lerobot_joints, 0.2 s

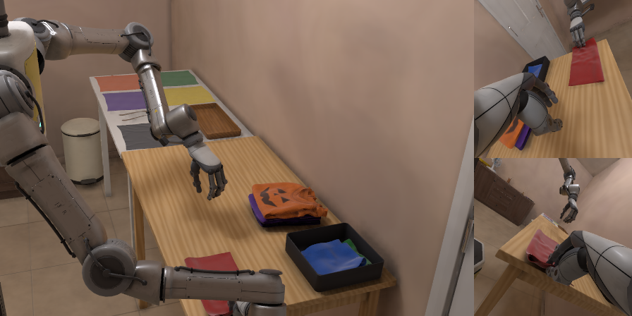R joints 26 27 4 57 86 -97 -99, 568 -312 801, 0 44 -90, 0 90 44, 0, tips 18 45 133, 25 59 135, 6 59 134, -11 56 132. L joints 67 53 -104 112 23 -28 62, 565 97 912, 0 0 -100, -62 78 0, 35, tips 14 -25 134, 25 -76 135, 6 -76 135, -11 -77 131. Torso joints 850. Base. Camera 289 -1330 1747, 23 87 -44, 97 -23 4
{"right_j1.pos": 25.6, "right_j2.pos": 26.8, "right_j3.pos": 4.0, "right_j4.pos": 56.8, "right_j5.pos": 86.2, "right_j6.pos": -97.5, "right_j7.pos": -98.5, "right_grip.pos": 0, "right_thumb_x.pos": 17.8, "right_thumb_y.pos": 45.4, "right_thumb_z.pos": 132.7, "right_index_x.pos": 25.0, "right_index_y.pos": 59.5, "right_index_z.pos": 134.9, "right_middle_x.pos": 6.3, "right_middle_y.pos": 59.2, "right_middle_z.pos": 134.5, "right_ring_x.pos": -11.0, "right_ring_y.pos": 55.7, "right_ring_z.pos": 131.5, "left_j1.pos": 67.1, "left_j2.pos": 53.4, "left_j3.pos": -104.4, "left_j4.pos": 112.4, "left_j5.pos": 23.3, "left_j6.pos": -28.4, "left_j7.pos": 61.6, "left_grip.pos": 34, "left_thumb_x.pos": 14.4, "left_thumb_y.pos": -25.1, "left_thumb_z.pos": 134.1, "left_index_x.pos": 25.1, "left_index_y.pos": -75.9, "left_index_z.pos": 135.4, "left_middle_x.pos": 6.5, "left_middle_y.pos": -76.4, "left_middle_z.pos": 135.2, "left_ring_x.pos": -11.3, "left_ring_y.pos": -76.7, "left_ring_z.pos": 131.5, "t1.pos": 850.3, "forward.pos": 0.0, "left.pos": 0.0, "turn_left.pos": 0.0}

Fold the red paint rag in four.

{"right_j1.pos": 24.4, "right_j2.pos": 26.8, "right_j3.pos": 4.0, "right_j4.pos": 60.8, "right_j5.pos": 86.0, "right_j6.pos": -97.5, "right_j7.pos": -95.7, "right_grip.pos": 0, "right_thumb_x.pos": 18.8, "right_thumb_y.pos": 60.2, "right_thumb_z.pos": 126.7, "right_index_x.pos": 22.7, "right_index_y.pos": 49.4, "right_index_z.pos": 131.1, "right_middle_x.pos": 6.1, "right_middle_y.pos": 55.4, "right_middle_z.pos": 132.9, "right_ring_x.pos": -11.0, "right_ring_y.pos": 56.5, "right_ring_z.pos": 131.5, "left_j1.pos": 67.1, "left_j2.pos": 53.4, "left_j3.pos": -104.4, "left_j4.pos": 112.4, "left_j5.pos": 23.3, "left_j6.pos": -28.4, "left_j7.pos": 61.6, "left_grip.pos": 34, "left_thumb_x.pos": 13.9, "left_thumb_y.pos": -25.5, "left_thumb_z.pos": 134.2, "left_index_x.pos": 25.0, "left_index_y.pos": -75.6, "left_index_z.pos": 135.4, "left_middle_x.pos": 6.5, "left_middle_y.pos": -76.5, "left_middle_z.pos": 135.2, "left_ring_x.pos": -11.3, "left_ring_y.pos": -76.5, "left_ring_z.pos": 131.4, "t1.pos": 850.3, "forward.pos": -0.1, "left.pos": -0.1, "turn_left.pos": 0.0}
